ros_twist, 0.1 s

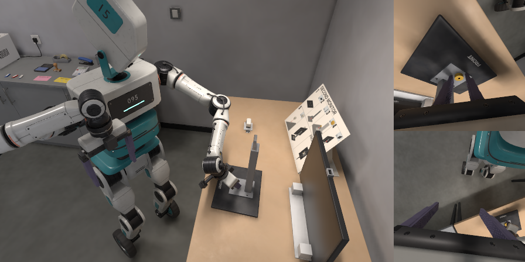R 330 -220 341, 0 0 -100, 0 100 0, 128. L 525 202 40, 8 54 -84, -99 15 0, 37. Base. Camera 911 -429 965, -53 55 -65, 73 68 -2

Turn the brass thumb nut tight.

right_twist: {linear: {x: 0.000, y: 0.000, z: 0.000}, angular: {x: 0.00, y: 0.00, z: 0.00}}
right_gripper: {position: 0.128}
left_twist: {linear: {x: -0.001, y: 0.003, z: 0.000}, angular: {x: -0.03, y: -0.04, z: 1.71}}
left_gripper: {position: 0.037}
cmd_vel: {linear: {x: 0.000, y: 0.000}, angular: {z: 0.00}}
